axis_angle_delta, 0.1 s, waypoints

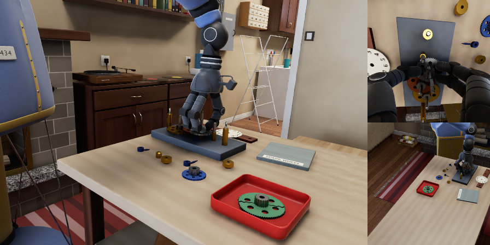R 777 -48 52, -5 -6 -100, -54 -84 8, 28, tips 0 -26 158, 15 25 160, -15 25 160. Camera 845 -823 278, -15 95 -26, 98 17 4

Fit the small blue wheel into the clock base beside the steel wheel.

position: 0.0 0.0 3.9; gripper: 2.8; thumb: 0.0 0.0 0.0; index: 0.0 0.0 0.0; middle: 0.0 0.0 0.0
